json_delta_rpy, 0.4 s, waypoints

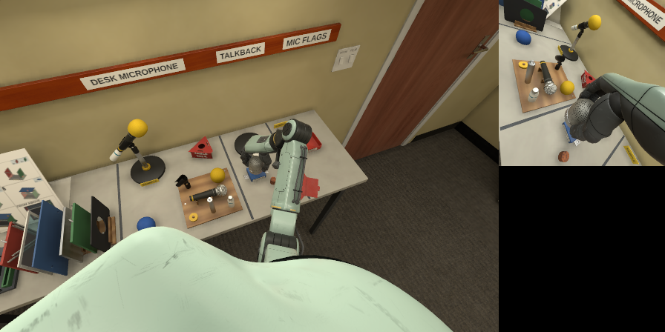R 453 405 182, 0 0 -100, -27 96 0, 47, tips 19 22 149, 31 88 150, 8 87 150, -14 52 68. Base. Head 46 55. Camera 80 52 915, 39 41 -82, 72 -69 0

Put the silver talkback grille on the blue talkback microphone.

{"arm": {"position": {"x": 32.8, "y": 29.7, "z": 30.5}, "rotation": {"roll": -0.3, "pitch": 0.2, "yaw": 26.0}, "grip": 0.28, "thumb": {"thumb_x": 2.1, "thumb_y": 28.8, "thumb_z": -6.1}, "index": {"index_x": -2.0, "index_y": -15.6, "index_z": -3.2}, "middle": {"middle_x": 0.0, "middle_y": -13.6, "middle_z": -4.1}, "ring": {"ring_x": -0.1, "ring_y": 0.1, "ring_z": 0.0}}}
